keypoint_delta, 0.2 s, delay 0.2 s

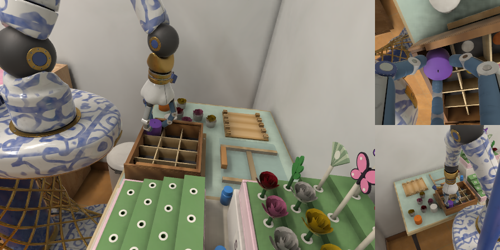R -71 376 570, -10 99 11, 59 14 -80, 39, tips 0 -27 146, 24 14 146, -25 14 146. Base. Camera 1247, 4 55 83, 100 -8 0

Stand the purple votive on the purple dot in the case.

R500514499508502490492498511t500501500i499499500m501499500 B500500500
